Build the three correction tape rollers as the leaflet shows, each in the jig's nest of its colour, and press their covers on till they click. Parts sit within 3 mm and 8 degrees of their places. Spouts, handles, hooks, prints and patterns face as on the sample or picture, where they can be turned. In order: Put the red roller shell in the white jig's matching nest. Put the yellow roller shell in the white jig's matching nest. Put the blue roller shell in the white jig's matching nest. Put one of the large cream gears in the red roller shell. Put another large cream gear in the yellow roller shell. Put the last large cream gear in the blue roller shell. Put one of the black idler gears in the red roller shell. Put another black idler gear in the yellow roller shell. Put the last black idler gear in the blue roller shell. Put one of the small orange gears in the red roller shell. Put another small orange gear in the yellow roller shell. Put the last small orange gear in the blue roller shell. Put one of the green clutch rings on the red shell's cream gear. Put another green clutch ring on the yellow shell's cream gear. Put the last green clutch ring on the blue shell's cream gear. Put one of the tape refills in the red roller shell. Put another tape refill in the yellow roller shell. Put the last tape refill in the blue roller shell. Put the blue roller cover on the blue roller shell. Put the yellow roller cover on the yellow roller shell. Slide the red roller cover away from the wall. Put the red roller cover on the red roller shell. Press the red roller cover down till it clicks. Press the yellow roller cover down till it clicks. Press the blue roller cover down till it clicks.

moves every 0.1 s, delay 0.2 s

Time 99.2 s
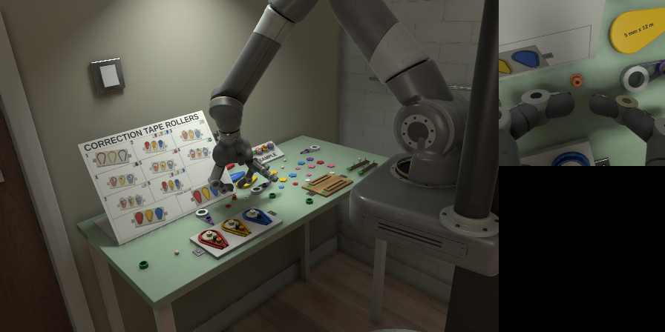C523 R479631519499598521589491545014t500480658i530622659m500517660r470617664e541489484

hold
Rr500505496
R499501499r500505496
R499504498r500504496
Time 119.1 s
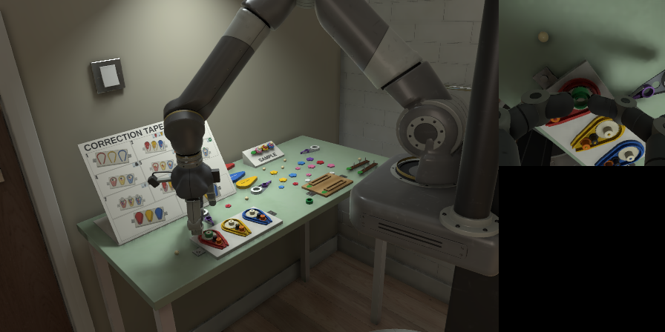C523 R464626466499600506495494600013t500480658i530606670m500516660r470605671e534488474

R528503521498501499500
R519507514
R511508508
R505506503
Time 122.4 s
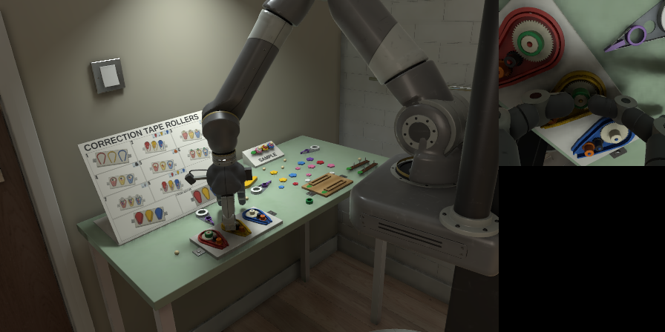C523 R478633476500600504497496600013t500480658i530606670m500516660r470605671e540487480

R501493501t500495500m500504500
R504489503500502500500t500497500i500508495m500504500r500509494
R515486508501506500500i500513491m500503500r500514490
R527487514503511500500i500514490r500515489
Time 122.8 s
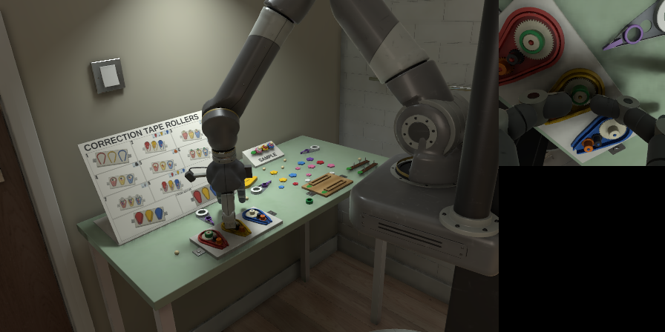C523 R479630477500600504498496600020t500476658i530607670m500520660r470606670e543485479

R537492520504515500500i500511492r500511491
R542497524504517499500i500507494r500507494
R544500525504518498500r500505497
R545500525505518498500i500502498
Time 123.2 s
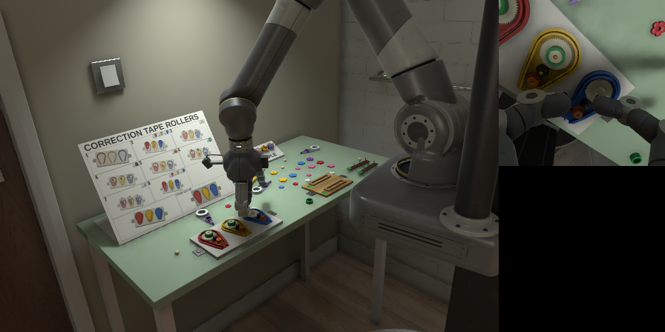C523 R494626485501600509519491598022t500476658i530623659m500521660r470622659e552478473

R543500524505516499500i500505496e516492494
R540500523503512499500e516494497
R541500524502507499500i500503497e517494498
R543501524e519494499
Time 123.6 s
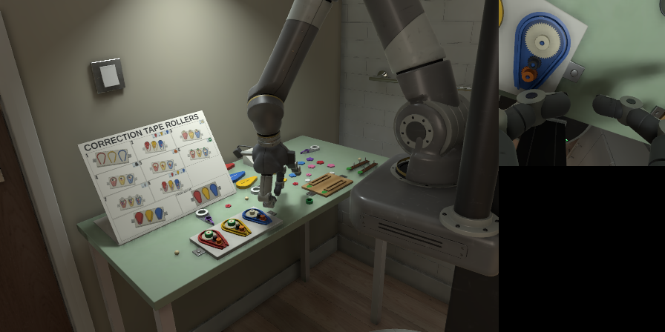C523 R513626495505599513541486590022t500476658i530624657m500521660r470624657e559474470

R542503523500500499500
R537507521
R524512514
R512515507
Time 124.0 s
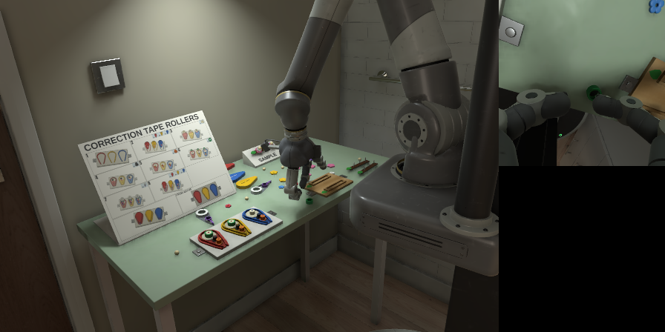C523 R531628505506599514543485589022t500476658i530625657m500521660r470624657e567473471

R504511502
hold
hold
hold
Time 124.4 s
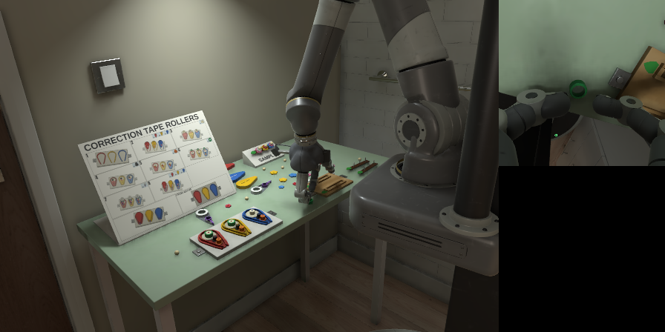C523 R534632507507599514543485589022t500476658i530625657m500521660r470624657e564474474

R499505500
R499510500
R500511500
R500508500
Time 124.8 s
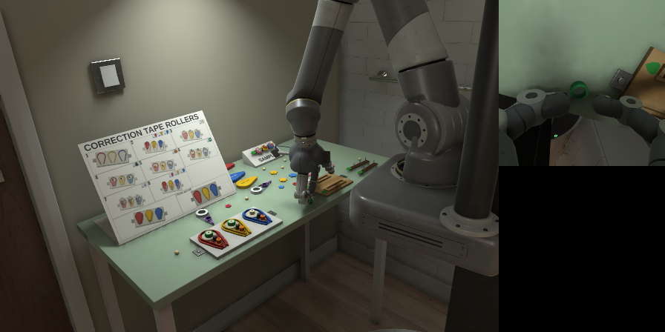C523 R534635507507599514543485589022t500476658i530625657m500521660r470624657e562476476

R500505500
R500503500
hold
hold
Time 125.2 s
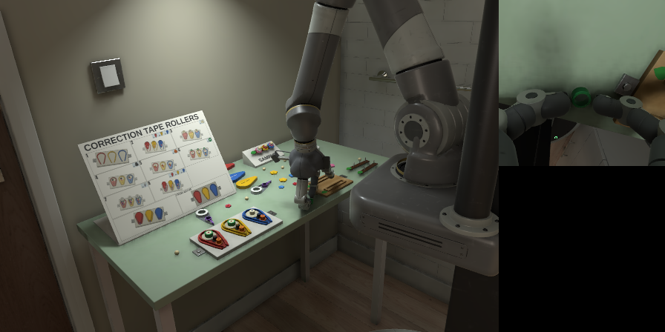C523 R534637507507599514543485589022t500476658i530625657m500521660r470624657e560477477

R500500500
hold
Rt500504500m500496500
Rt500505500m500495500
Rt500505500m500495500
Rt500504500m500495500
Rt500499500m500499500
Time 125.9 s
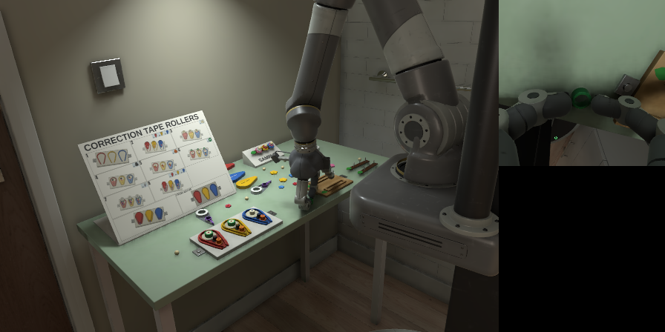C523 R534637507507599514543485589015t500479658i530625657m500518660r470624657e559477477

Rt500500499i500496503m500496498r500497503
Rt500501498i500493506r500493506
Rt500503498i500493506m500495498r500493506
R500499500i500492506r500492506
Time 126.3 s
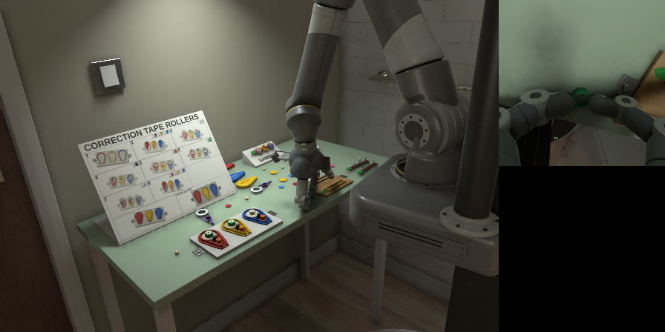C523 R534637507507599514543485589014t500479658i530622659m500516660r470622659e560477477

R499494500i500492506r500492506
R498488500500499500500i500492506m500496498r500492506
R494479497499492500500i500492505r500493505
R485474493498485501500i500494504
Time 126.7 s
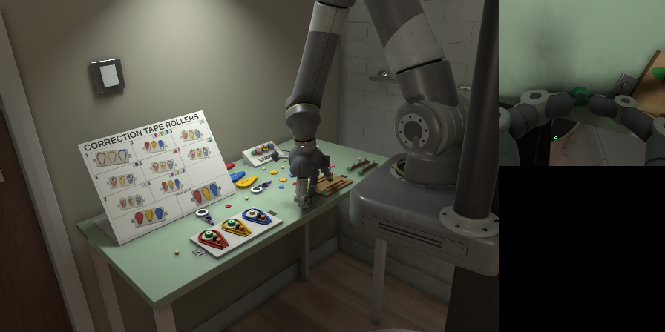C523 R533635507507599514542484589013t500480658i530612667m500516660r470612667e562476476

R471480486497480501500
R459491481496477500500
R456498481496478500500e492507512
R460499483497481501500i500498501r500499500
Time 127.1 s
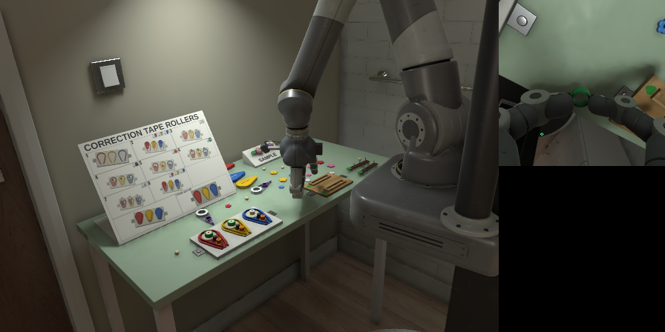C523 R521626501502599512515488598013t500480658i530607670m500516660r470608670e566473472

R460500482498489501500
R456501480499496500500r500498501
R459502481
R468503485
